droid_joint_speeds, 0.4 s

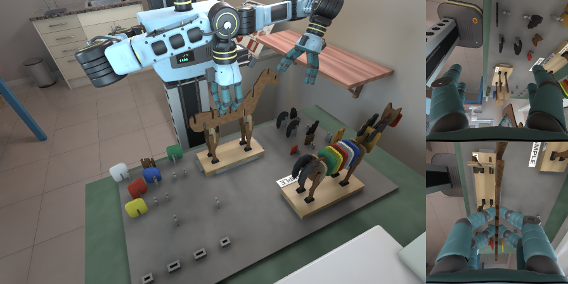R joints 99 20 -80 94 97 -102 72, 445 -26 1062, 4 -2 -100, 100 4 4, 0, tips 18 -7 130, 19 8 130, -19 7 131, -19 -8 130. L joints 97 100 -82 127 -62 87 38, 341 304 1035, 6 -42 -91, 99 14 0, 112, tips 19 66 131, 19 -66 131, -19 -66 131, -19 66 131. Torso joints 678. Base. Camera 922 -252 1419, -69 25 -68, 40 91 -7

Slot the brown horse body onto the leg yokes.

[0.07, -0.08, -0.15, 0.09, 0.07, 0.15, 0.18, 1.00, 0.000, 0.000, 0.000, 0.000, 0.000, 0.000, 0.000, 0.000, 0.000, 0.000, 0.000, 0.000, 0.00, -0.01, 0.00, 0.00, 0.00, 0.00, 0.01, 0.00, 0.000, 0.000, 0.000, 0.000, 0.000, 0.000, 0.000, 0.000, 0.000, 0.000, 0.000, 0.000, 0.000, 0.000, 0.000, 0.000]
